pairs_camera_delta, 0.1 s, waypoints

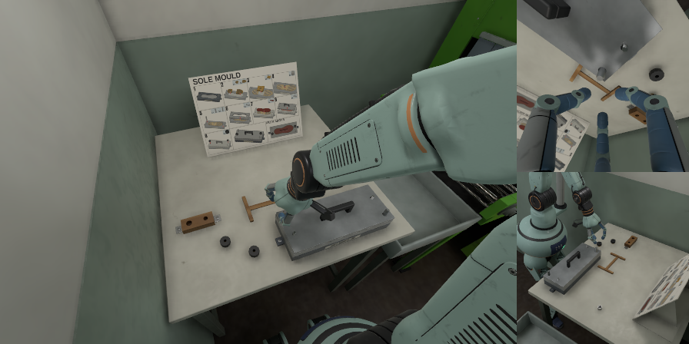R 66 88 627, -15 37 92, -89 36 -29, 42, tips 0 -29 147, 25 15 147, -25 14 147. Base. Head -19 50. Camera 1526, 0 -65 -76

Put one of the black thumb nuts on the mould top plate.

position x=-17 y=+14 z=+0 rotation rx=-0.5 ry=-4.5 rz=-10.4 grip=+1 thumb thumb_x=+0 thumb_y=+0 thumb_z=+0 index index_x=+0 index_y=+0 index_z=+0 middle middle_x=+0 middle_y=+1 middle_z=+0 | base forward=-1 left=+0 turn_left=+0.0 | head pan=+0.0 tilt=-0.2
